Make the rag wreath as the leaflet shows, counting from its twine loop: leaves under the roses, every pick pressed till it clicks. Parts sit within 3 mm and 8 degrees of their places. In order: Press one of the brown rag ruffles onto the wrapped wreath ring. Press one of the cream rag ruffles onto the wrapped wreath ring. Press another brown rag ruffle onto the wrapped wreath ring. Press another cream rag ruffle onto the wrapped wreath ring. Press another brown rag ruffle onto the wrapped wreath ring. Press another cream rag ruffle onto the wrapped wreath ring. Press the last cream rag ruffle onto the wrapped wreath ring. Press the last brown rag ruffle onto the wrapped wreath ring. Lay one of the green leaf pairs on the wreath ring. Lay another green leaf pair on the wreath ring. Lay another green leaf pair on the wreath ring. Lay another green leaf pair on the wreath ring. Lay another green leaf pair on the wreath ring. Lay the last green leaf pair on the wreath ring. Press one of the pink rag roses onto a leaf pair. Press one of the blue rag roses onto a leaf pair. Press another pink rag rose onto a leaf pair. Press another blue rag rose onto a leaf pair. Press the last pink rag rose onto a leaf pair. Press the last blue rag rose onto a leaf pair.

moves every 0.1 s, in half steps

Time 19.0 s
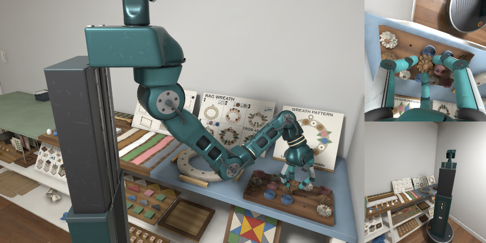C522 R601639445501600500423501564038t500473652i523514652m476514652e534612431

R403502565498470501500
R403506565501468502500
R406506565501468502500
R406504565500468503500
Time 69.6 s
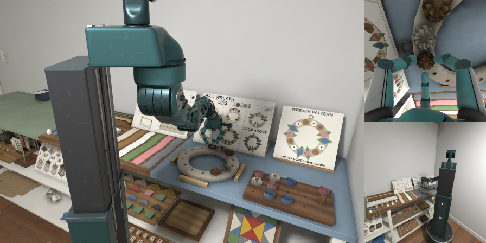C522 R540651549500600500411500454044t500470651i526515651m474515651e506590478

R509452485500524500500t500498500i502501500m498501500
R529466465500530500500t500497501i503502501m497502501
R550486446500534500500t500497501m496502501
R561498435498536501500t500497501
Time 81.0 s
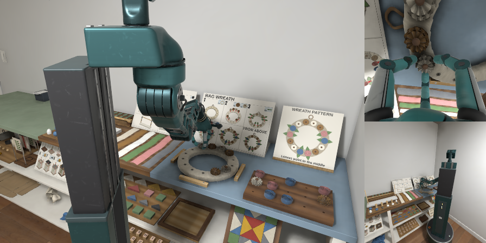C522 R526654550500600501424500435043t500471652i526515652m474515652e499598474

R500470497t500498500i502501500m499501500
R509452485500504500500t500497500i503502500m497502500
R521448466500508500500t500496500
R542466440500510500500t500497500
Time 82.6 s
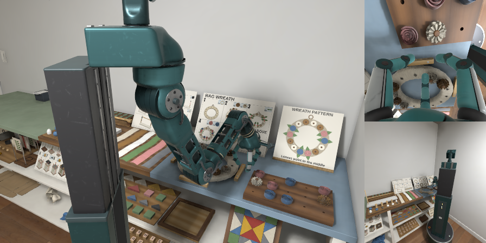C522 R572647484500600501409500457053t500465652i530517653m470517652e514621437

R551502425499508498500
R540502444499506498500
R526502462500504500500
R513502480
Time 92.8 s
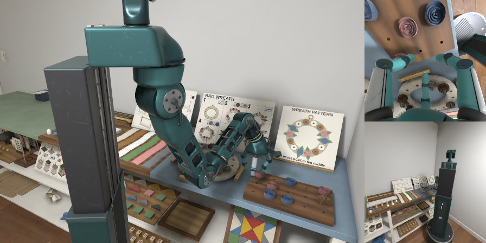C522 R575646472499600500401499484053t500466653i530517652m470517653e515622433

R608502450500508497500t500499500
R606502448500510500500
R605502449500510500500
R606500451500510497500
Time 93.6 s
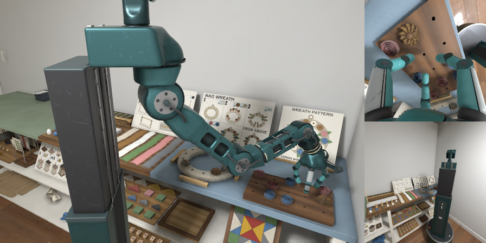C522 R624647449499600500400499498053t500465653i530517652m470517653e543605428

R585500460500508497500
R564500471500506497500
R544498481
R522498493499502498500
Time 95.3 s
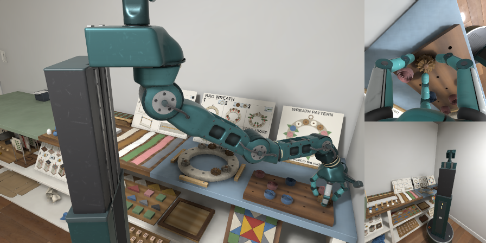C522 R636656443500600500400500502053t500465653i530517652m470517653e555592426

R500502500t500509500i493496501m505497500
Rt500510500i491495500m505497500
R500502500t500505500i495497500m505497500
R500500500i498499499m502499499
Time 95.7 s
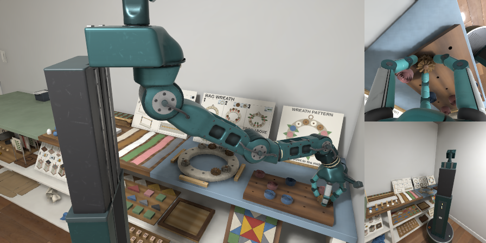C522 R636656443500600500400500502042t500472653i526515653m474515653e555592426

R500496500t500513495i483490492m517490493
R500482500t500524488i470483482m529483483
R500466500t500522489i472484484m527484485
R500444500500504500500
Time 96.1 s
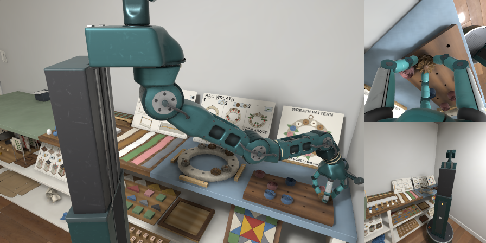C522 R636651443500600500400500503038t500474652i524514652m476514652e554592426

R500426500500508500500t500522489i471483483m528484484
R500408500500512500500t500524488i469482481m530483482
R500396500498516501500t500527486i465480477m534481478
R500388500498518501500t500530484i462478474m537479475
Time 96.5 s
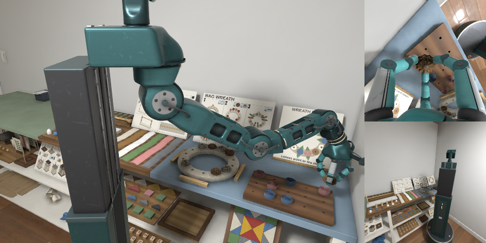C522 R636631443501600500401501513038t500474652i524514652m476514652e556590427

R498388501500516500500t500531483i461477472m538478473
R495396504501514502500
R494412505500514503500
R492436509498514501500
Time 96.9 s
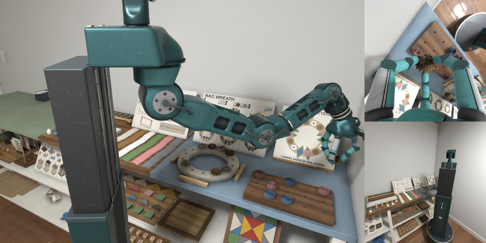C522 R635610443501600501403501524038t500474651i524514652m476514652e560581430

R490460510498514501500t500526487i467481479m532481480
R495482506t500522490i471483483m528484484
R500496503500504500500i470483483
R500500500
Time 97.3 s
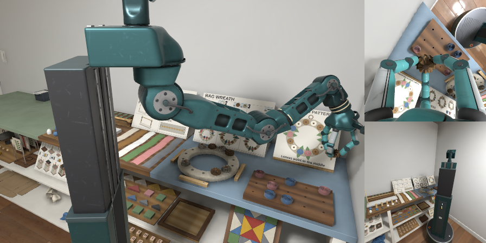C522 R634606445501600500404501530038t500474651i524514652m476514652e561578432

hold
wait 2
B500500499
B496500494
B489500484
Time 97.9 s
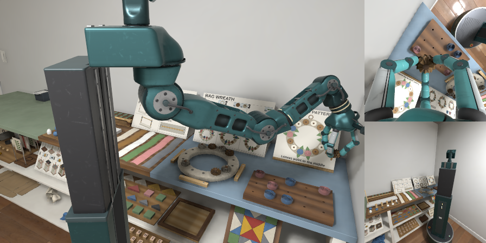C522 R634606444501600500404500530038t500474652i524514652m476514652e560578431

B481500470
R495494496 B474501457
R494494495 B467502445
B462502437
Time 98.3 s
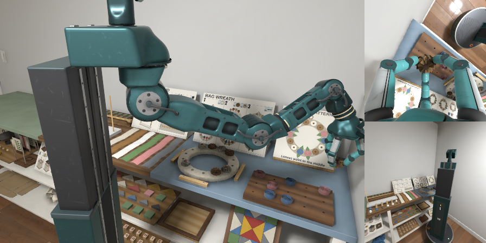C522 R627606425500600500408500540038t500474652i524514652m476514652e552578421

B457503431
R498500501 B453504425
B450504421
R497498500 B449504421
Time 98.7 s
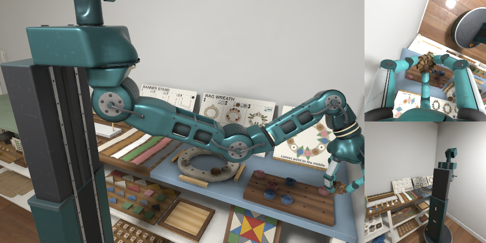C522 R607606391500600500419500559038t500474652i524514652m476514652e533578403

B449505420
B450505422
R501500502 B452504428
Rt500522490m529485484 B456504436
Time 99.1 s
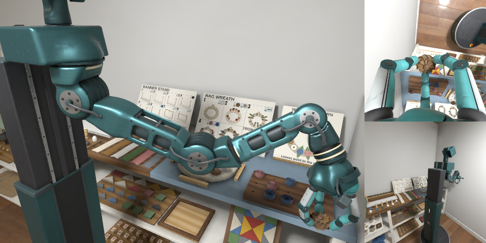C522 R577606360501600500435500576038t500474652i524514652m476514652e509578389

Rm529485484 B461503442
Rm529485484 B467503451
R504502502m529485484 B473502461
Rm529485484 B480502472
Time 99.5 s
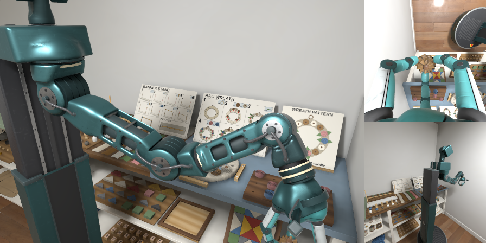C522 R553606344501600500448501585038t500474652i524514652m476514652e490578383

Rm529485484 B488502484
R506502501m529485484
Rm529485483 B498501505
Rm529485483 B495501513
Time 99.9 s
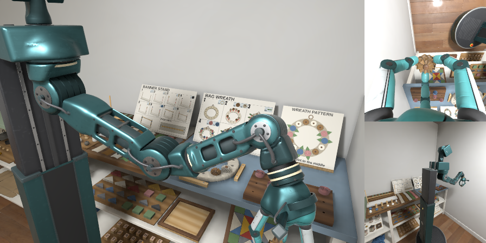C522 R550606343501600500450501586038t500474652i524514652m476514652e487578383

Rm529485483 B491501523
R496496505m529485484 B487501534
R496494508m529485484 B483501545
Rm529486483 B480500554
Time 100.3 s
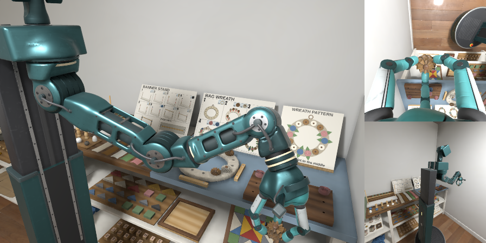C522 R553606359501600500443500582038t500474652i524514652m476514652e487578394

R501500504500498500500m529486483 B478500564
Rm529486484 B475499571
Rm529486484 B472499578
Rm529486484 B470498584
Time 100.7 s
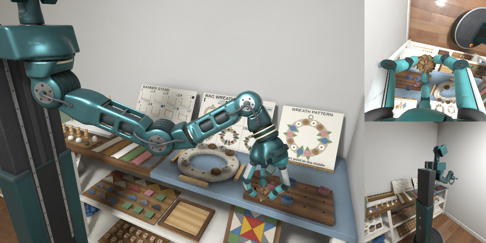C522 R555607395500600500428500570038t500474652i524514652m476514652e483578417

R497496502m529486484 B469498589
Rm529486484 B468497591
Rm529486484 B468497591
Rm529486484 B468497590
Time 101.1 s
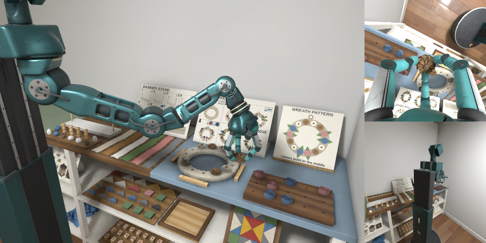C522 R547606442500600500413500550038t500474652i524514652m476514652e473578446

Rm529486484 B468497588
Rm529486484 B468497585
Rm529486484 B470497581
Rm529486484 B472497576
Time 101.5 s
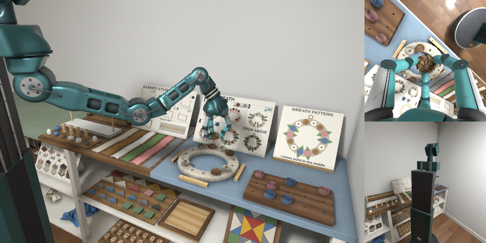C522 R529606484500600500404500528038t500474652i524514652m476514652e456578470

Rm529486484 B474497569
R502502496m529486484 B477498560
Rm530486484 B480498551
R502500496m530486484 B483498543
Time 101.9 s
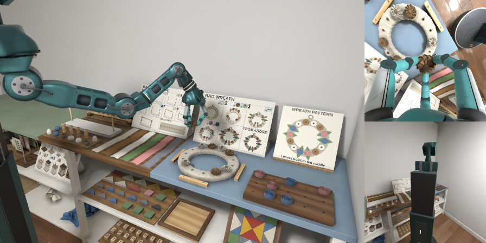C522 R509606513501600500400501510038t500474652i524514652m476514652e440578486

Rm530486483 B486498534
Rm530486483 B490498523
R503500498m530486483 B494499513
R505502496m530487484
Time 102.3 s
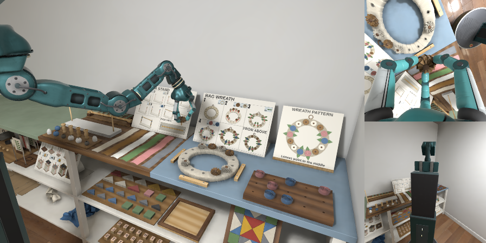C522 R498606524501600500400501502038t500474652i524514652m476514652e432578492

Rm530487484
Rm530487483
Rm530487483
Rm530487483
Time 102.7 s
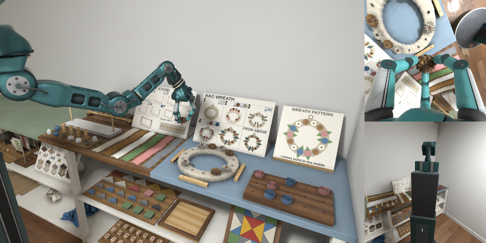C522 R499606524500600500400500502038t500474652i524514652m476514652e432578491

Rm530487484
Rm530487484
Rm530487483
Rm530487483
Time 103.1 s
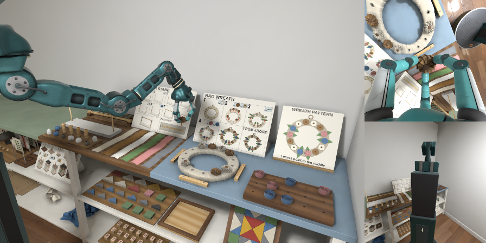C522 R499606524500600500400500502038t500474652i524514652m476514652e432578491

Rm530487483
Rm530487483
R500508500i470482482m530487483e500508500
R500522500m530487484e500522500
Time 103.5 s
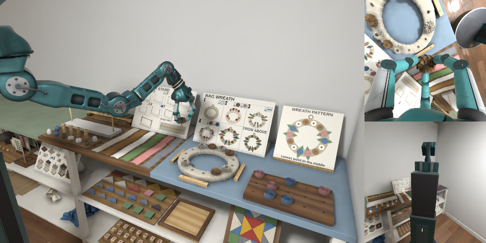C522 R499608524500600500400500502038t500474652i524514652m476514652e432579491

R500536500m530487484e500536500
R500546500i470482482m530487484e500544500
R500554500i470482482m530487484e499550498
R500552500m530487484e499548498
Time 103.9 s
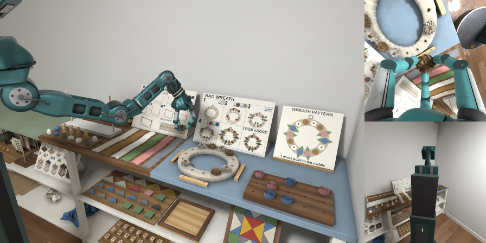C522 R499618524500600500400500502038t500474652i524514652m476514652e431588491

R500544500m530487484e500544500
R500540500m530487484e500542500
R500542500m530487484e500542500
R500540500m530487484e500542500
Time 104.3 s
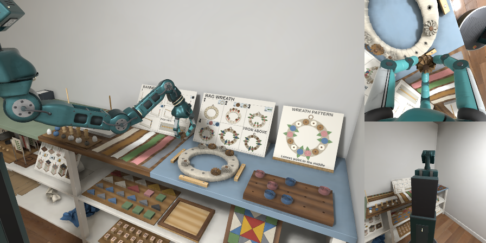C522 R499626524500600500400500502038t500474652i524514652m476514652e431597491

R500542500m530487484e500544500
R500544500t501521491m530487484e500544500
R500542500i469482482m530487484e500542500
R500534500m530488484e501538502
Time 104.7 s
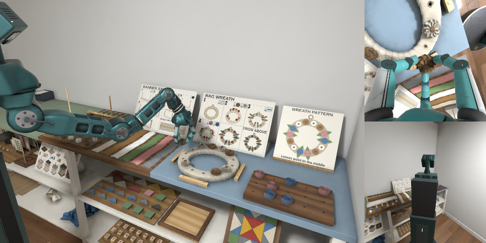C522 R499637524500600500400500502038t500474652i524514652m476514652e431607491

R500522500t501522490m530488484e503528500
Rt501522490m530488484
Rm530488484
Rm530488484
